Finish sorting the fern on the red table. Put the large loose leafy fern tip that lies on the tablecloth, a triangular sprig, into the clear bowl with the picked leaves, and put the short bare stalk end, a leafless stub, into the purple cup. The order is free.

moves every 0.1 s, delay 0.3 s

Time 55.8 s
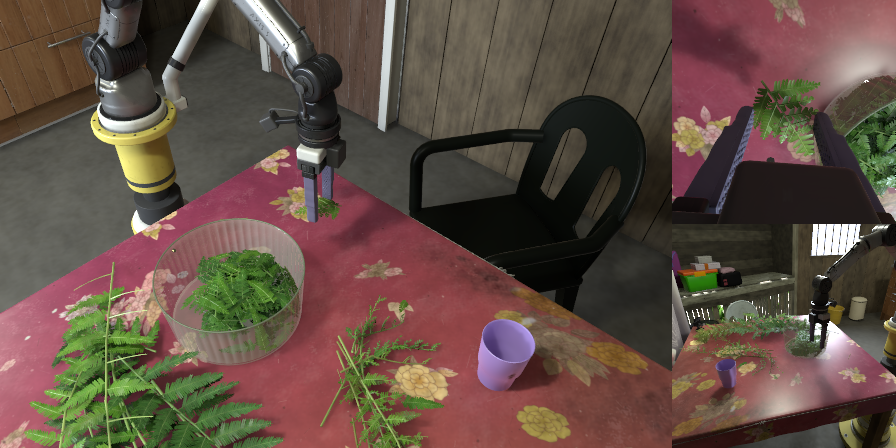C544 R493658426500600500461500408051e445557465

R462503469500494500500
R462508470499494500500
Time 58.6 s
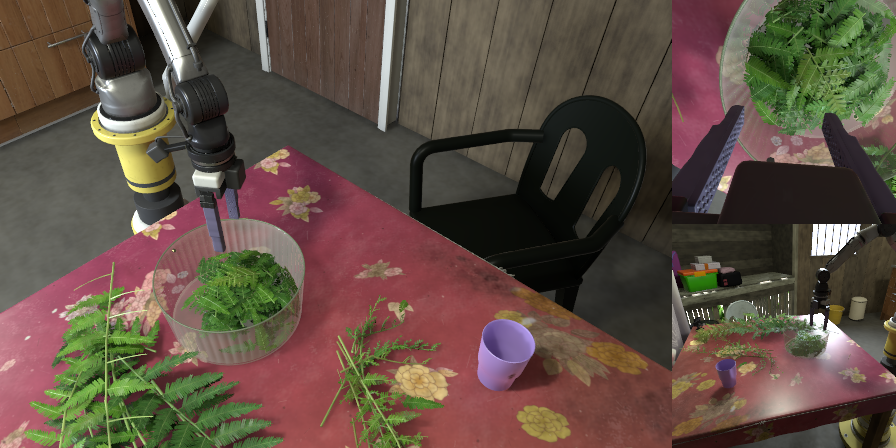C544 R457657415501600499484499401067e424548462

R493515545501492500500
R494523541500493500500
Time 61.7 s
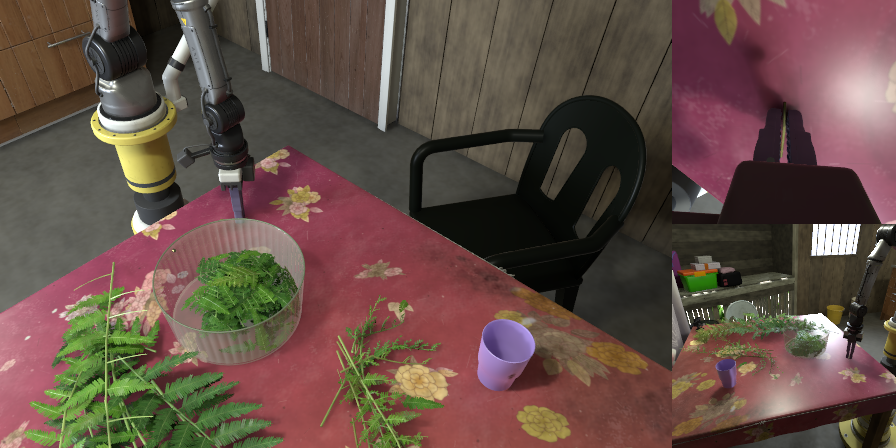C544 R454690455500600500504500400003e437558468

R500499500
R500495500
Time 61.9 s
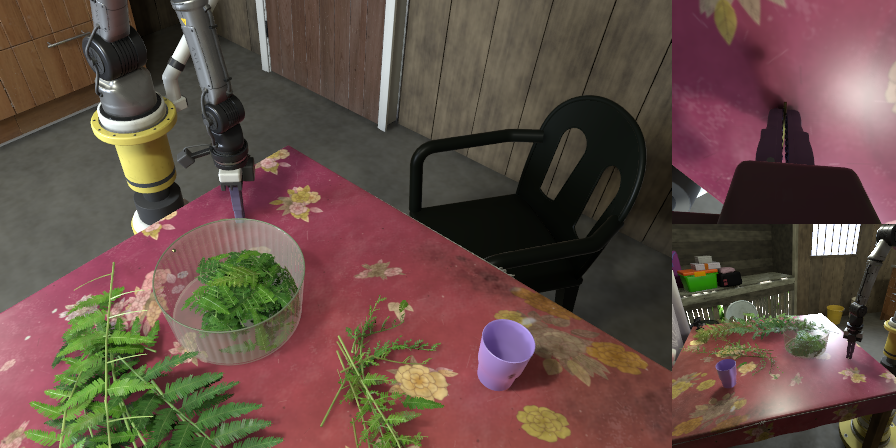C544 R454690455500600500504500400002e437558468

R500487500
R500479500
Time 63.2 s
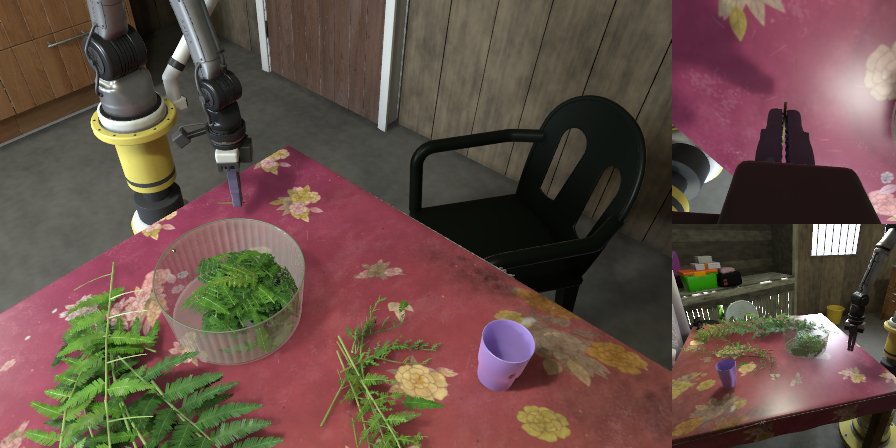C544 R454678454501600499504499400003e430549474

R543487466492509489500
R543489465492509487500
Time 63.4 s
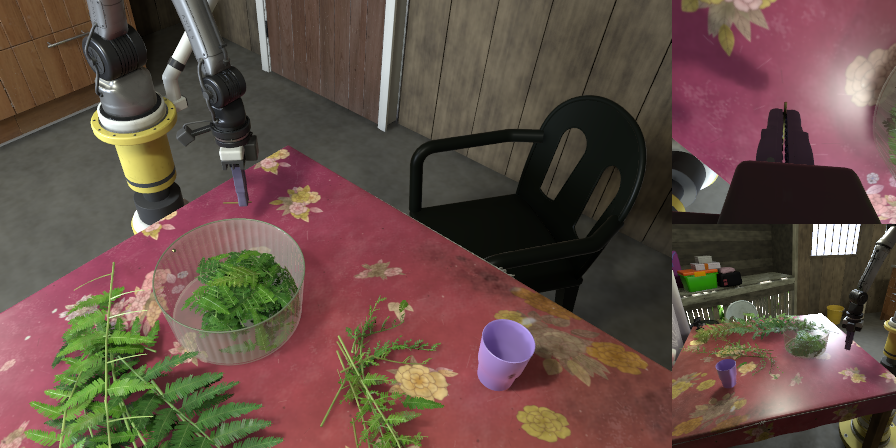C544 R459676450504600497501497400002e430549474

R543489466492509486500
R541490467493510485500
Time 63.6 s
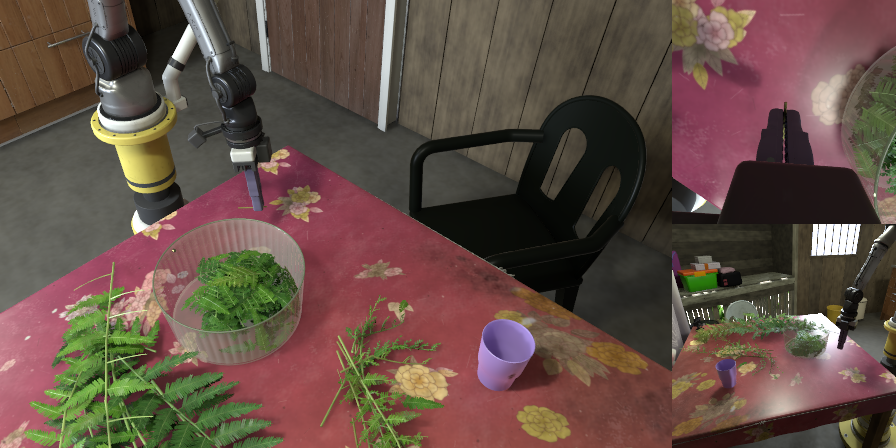C544 R468673443510599492495492400002e431549473

R540490468493510485500
R538490469493509485500
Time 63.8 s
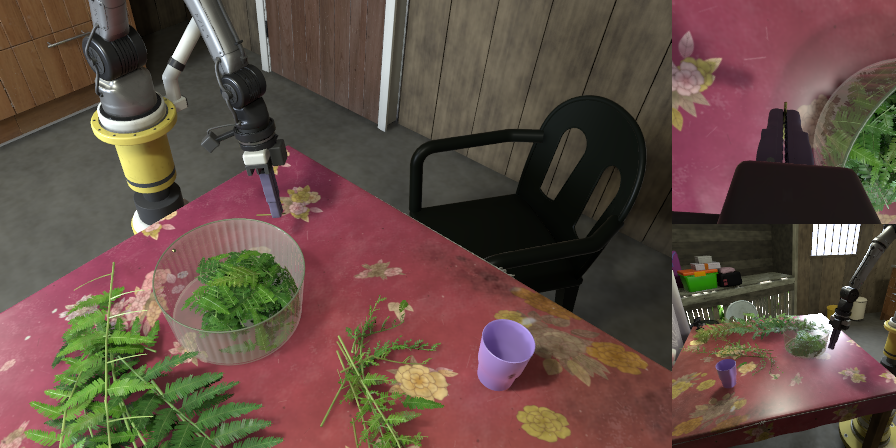C544 R478670435518597485487487402002e433550472

R538490470494509484500
R538491470494509484500e514509489
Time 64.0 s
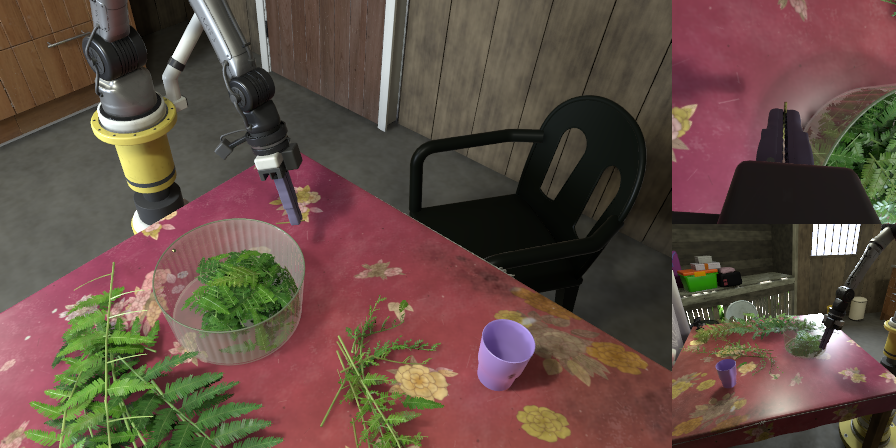C544 R487668428527594478478484404002e435552470

R538490470495509484500e516510487
R539490469495508484500
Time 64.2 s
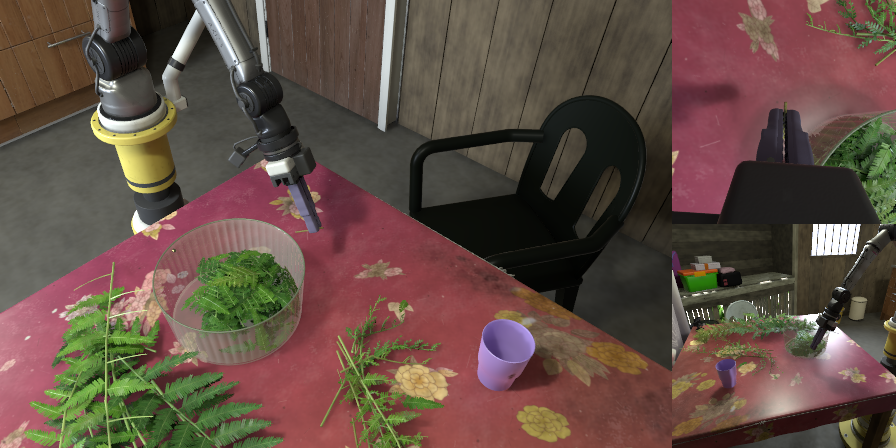C544 R495665421536589471469482407002e437554469

R540490468495507483500
R540490468496507483500
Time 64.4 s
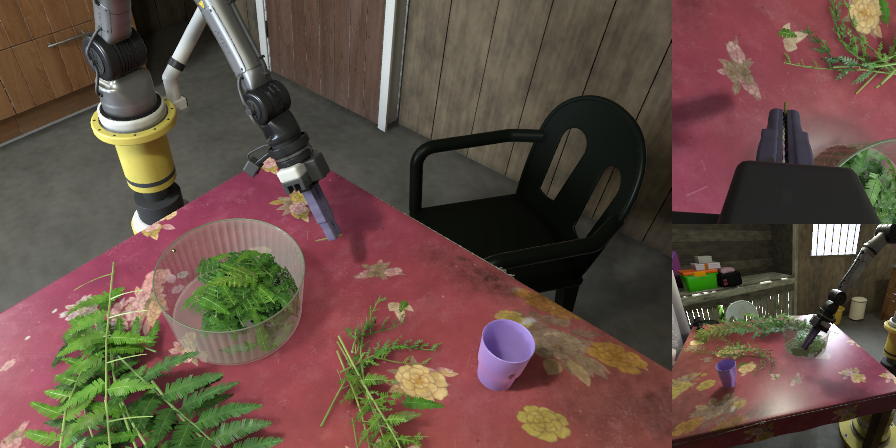C544 R504663414544583464460482410002e440556466

R541489467496507483500
R543489466496506484500
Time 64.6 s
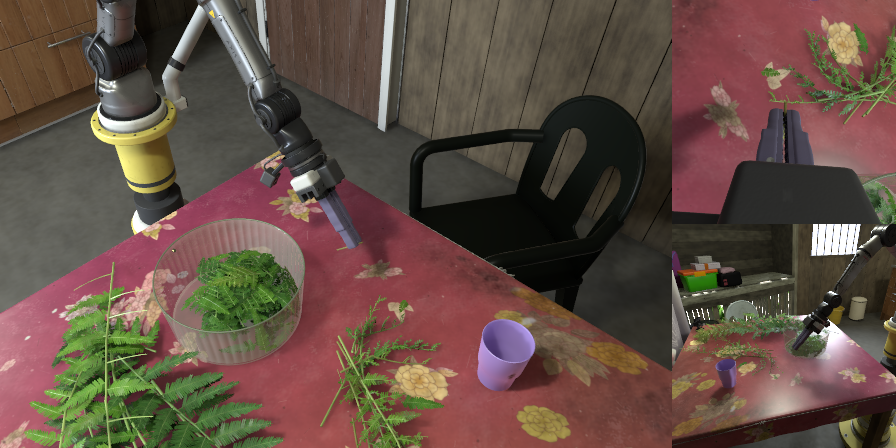C544 R512661407551575459453484413002e443559463

R543490466497505485500
R543490466498504487500
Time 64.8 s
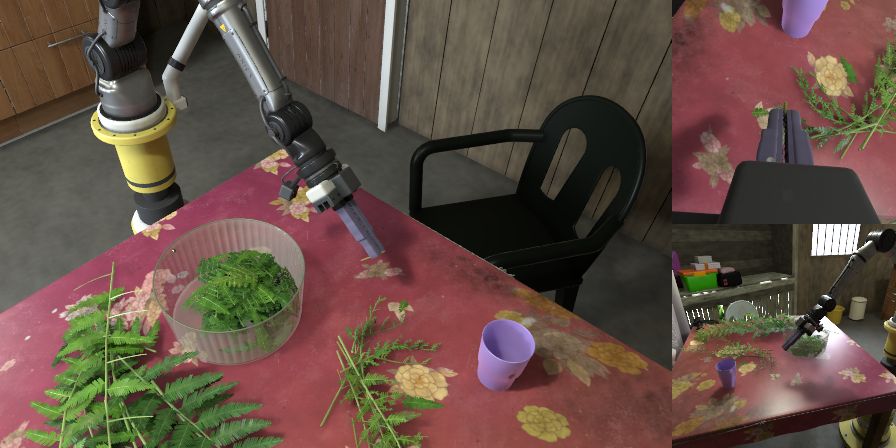C544 R521659400558567453446488417002e447564461

R543491465498503490500
R542493466499501494500
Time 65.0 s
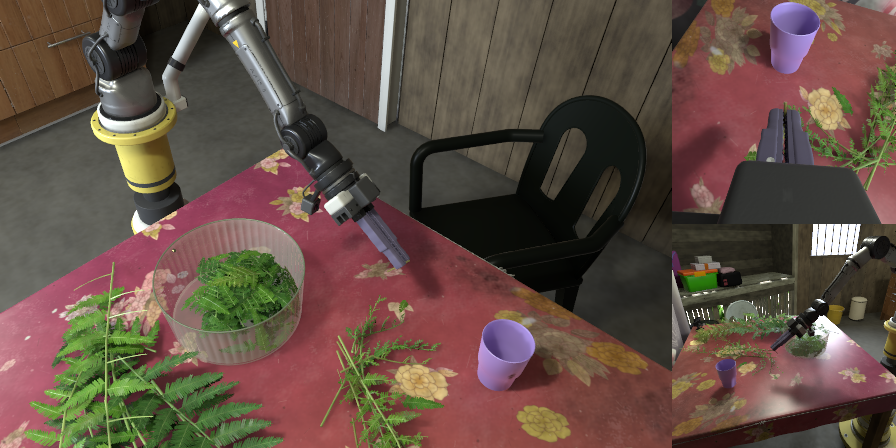C544 R531657392563558449441493420002e451569457

R541495467
R538497470
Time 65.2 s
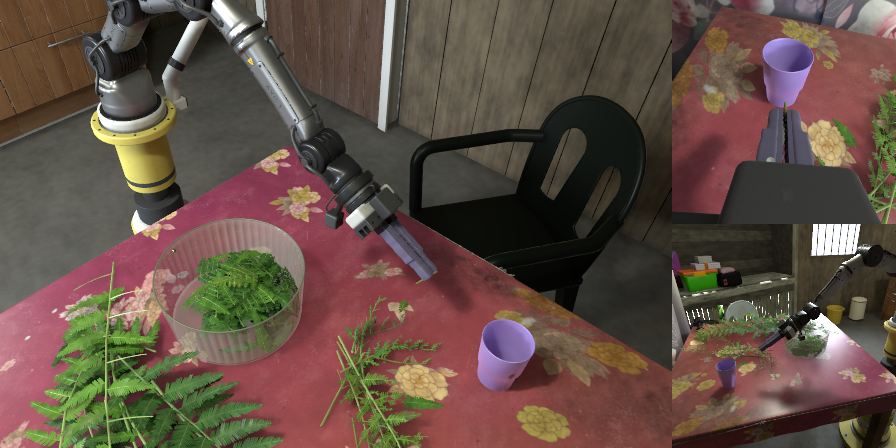C544 R540654385567551446438498422002e455576454

R532500474
R521503482
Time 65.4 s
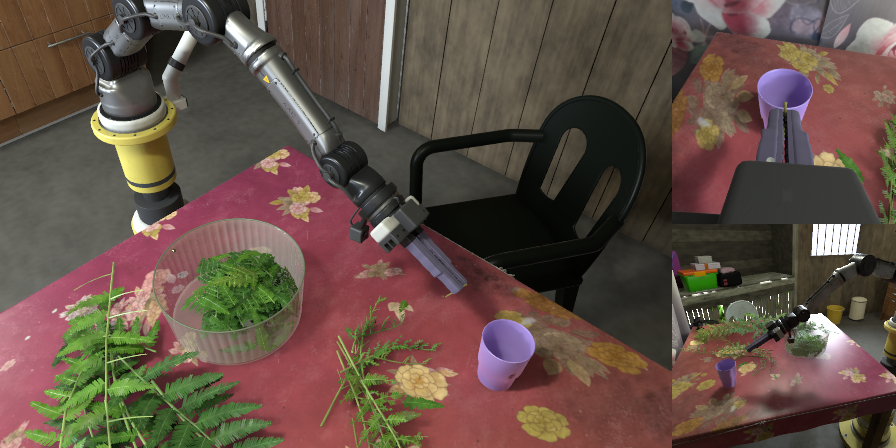C544 R550653377569547445437500422002e459584451

R511504490
R505503496
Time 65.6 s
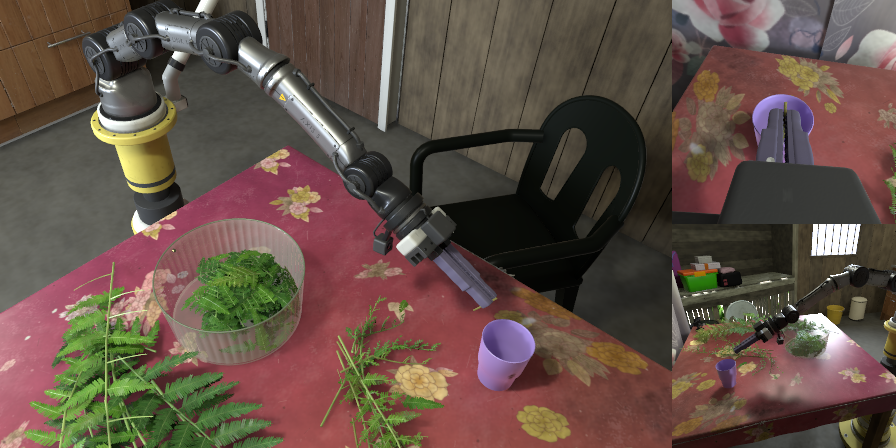C544 R558652370569547444437500422002e463595447

hold
hold
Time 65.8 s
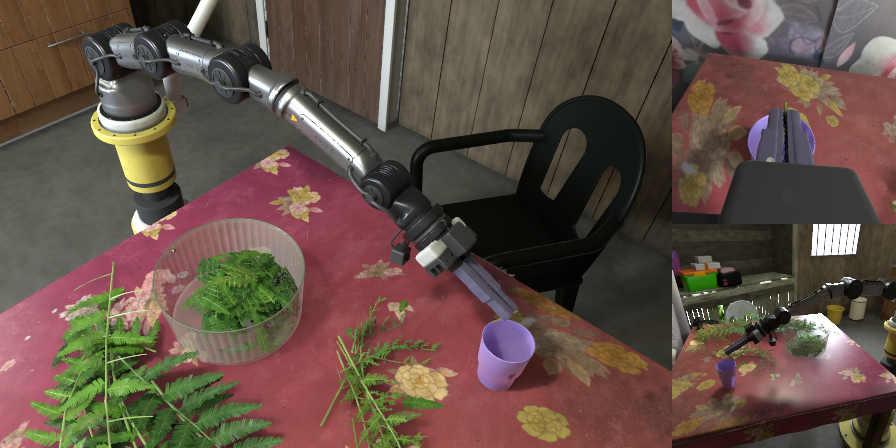C544 R563653366569547445437501422002e465605445

R500500500
hold
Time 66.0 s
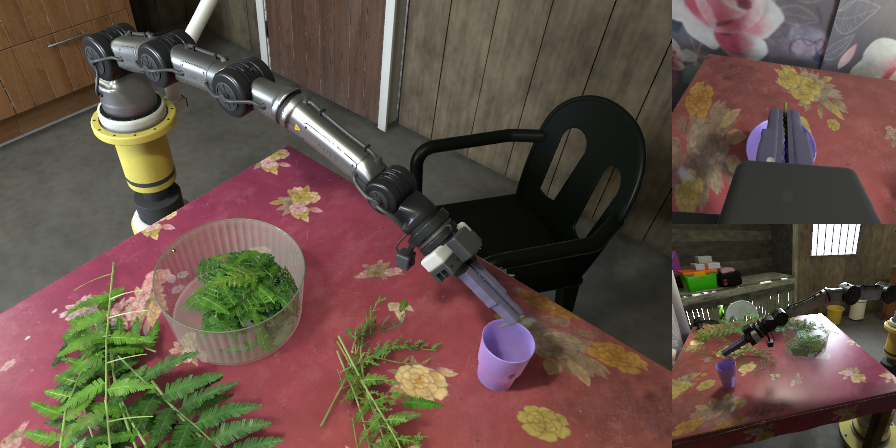C544 R565653365569547445437500422002e466609445

hold
R500503500
R501506499
R501510498
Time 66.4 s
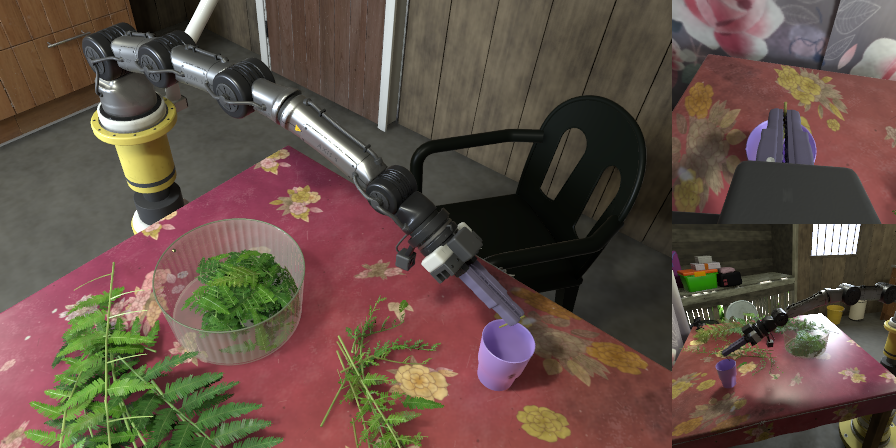C544 R565653365569547445437500422002e466609445

R500513499
R500517499
